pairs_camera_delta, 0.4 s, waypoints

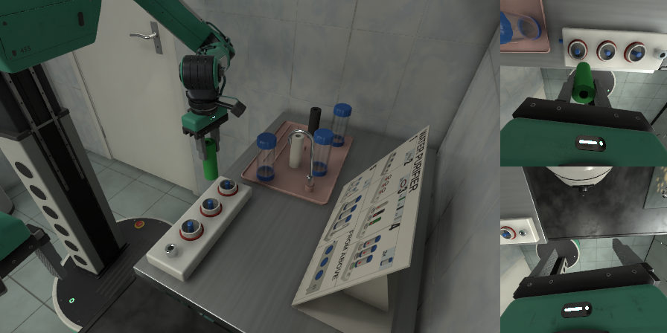R -286 177 363, 0 78 63, -38 58 -72, 110. L -105 -40 770, 0 77 64, -59 51 -62, 37. Base. Camera 1429, -1 -78 -63

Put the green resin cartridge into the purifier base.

R: position x=+0 y=+0 z=+0 | L: position x=-38 y=+92 z=-121 rotation rx=-0.3 ry=-0.1 rz=+0.2 grip=-9 | base forward=+0 left=+0 turn_left=+0.0
